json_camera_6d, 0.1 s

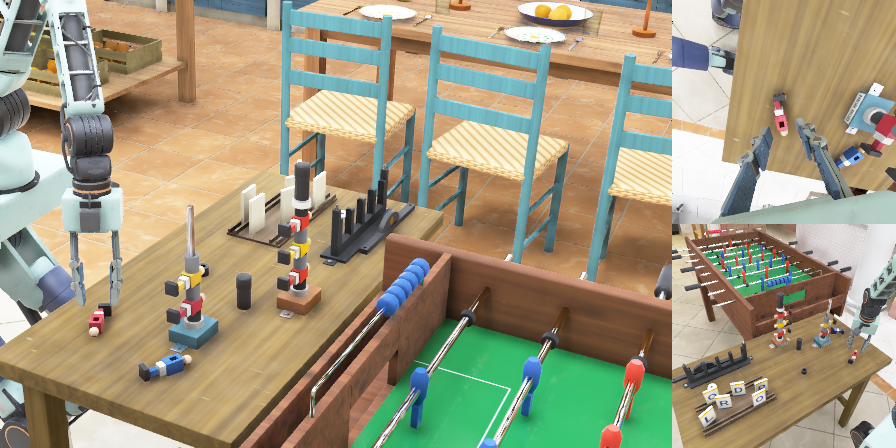R -417 119 1672, -3 95 32, 99 -1 12, 43. Base. Camera 931, 4 -90 -44
{"arm": {"position": [-0.417, 0.119, 1.672], "rotation": [-0.115, -0.318, 0.941, 0.993, -0.009, 0.118], "gripper": 0.043}, "base": [0.000, 0.000, 0.000]}

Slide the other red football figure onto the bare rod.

{"arm": {"position": [-0.421, 0.131, 1.676], "rotation": [-0.063, -0.318, 0.946, 0.997, 0.015, 0.072], "gripper": 0.043}, "base": [0.000, 0.000, 0.000]}
